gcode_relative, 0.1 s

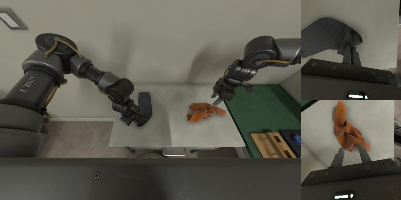R 453 -365 953, 0 0 -100, -98 17 0, 44. L 377 99 843, 10 -9 -99, -83 53 -14, 4. Base. Head 0 55. Camera 123 1 1421, 57 0 -82, 0 -100 0

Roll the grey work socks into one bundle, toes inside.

T2 G91 G1 X6.1 Y-4.7 Z4.9 A1.8 B3.9 C3.5 S2.3
